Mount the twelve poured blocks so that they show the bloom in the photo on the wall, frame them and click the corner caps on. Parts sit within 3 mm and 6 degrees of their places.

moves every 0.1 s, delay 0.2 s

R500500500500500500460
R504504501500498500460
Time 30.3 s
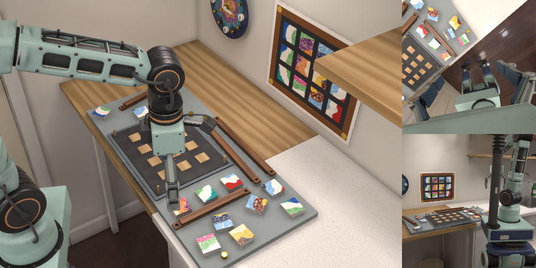C541 R485680419500600499514499401138e402589399

R511509502500496500460
R524519505500491500460
R537531509500486500460
R540540509500485500460
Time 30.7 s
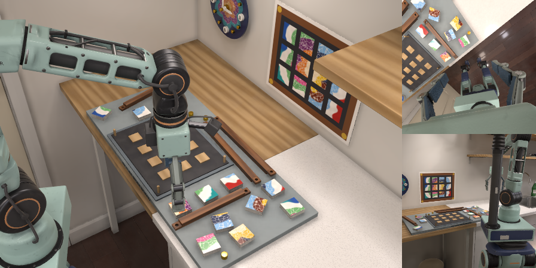C541 R488683419500600499519499402114e404589401

R533544507501487499466
R521544503501492499500
R509544501500497499500
R502545501
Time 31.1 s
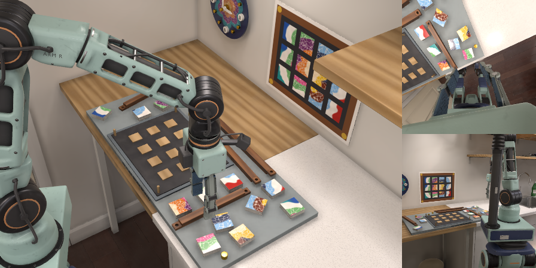C541 R503701423499600500539500408058e423591416

R500545500
R500543500
R500540500500500499500
R499532500
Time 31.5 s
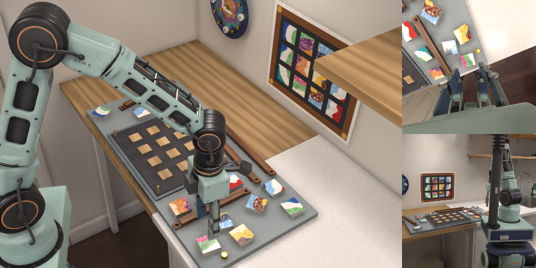C541 R505721423499600500540500408058e435595423

R499522499
R500511499
hold
hold
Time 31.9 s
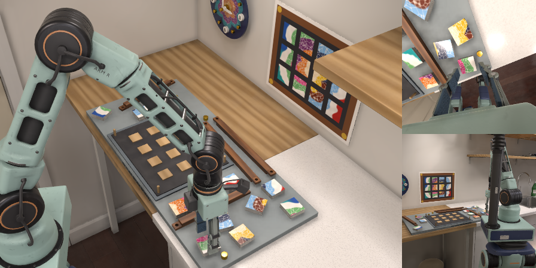C541 R505733423499600500540500408058e443600427

R500501501
R500506502
R499510502
R499511501
R500509500
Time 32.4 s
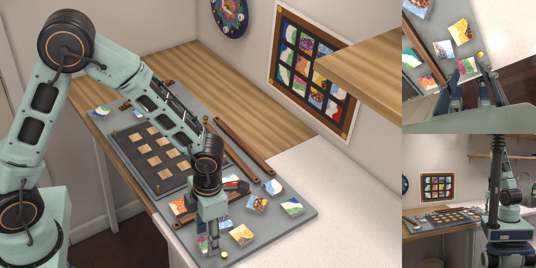C541 R505735423500600500540500408058e444600427

R500506500
R500504500500499500485
hold
hold
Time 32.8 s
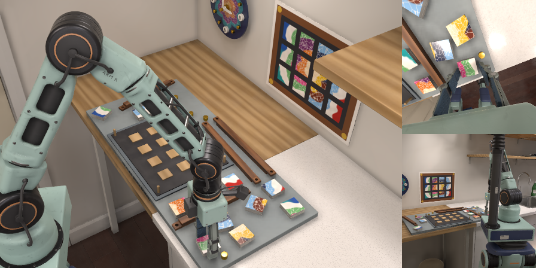C541 R504739424500600500540500408058e447602428

hold
R500500500500500500493
hold
R500499500
